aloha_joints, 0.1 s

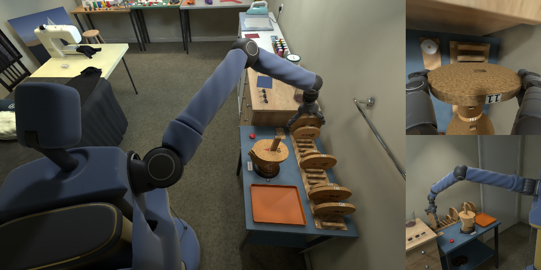R joints 118 41 113 74 39 27 -112, 415 -1116 131, -6 -22 -97, -27 -94 23, 152, tips 0 -101 171, 15 104 170, -15 100 172. Torso joints 618. Base. Camera -281 -339 1060, 63 -9 -77, -20 -98 -5
[2.068, 0.717, 1.979, 1.283, 0.677, 0.471, -1.951, 1.00, 0.000, -0.101, 0.171, 0.015, 0.104, 0.170, -0.015, 0.100, 0.172, 0.618, 0.000, 0.000, 0.000]

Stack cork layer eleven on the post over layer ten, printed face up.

[2.146, 0.635, 1.909, 1.363, 0.701, 0.503, -1.956, 1.00, 0.000, -0.081, 0.179, 0.015, 0.085, 0.178, -0.015, 0.088, 0.177, 0.618, 0.000, 0.000, 0.000]
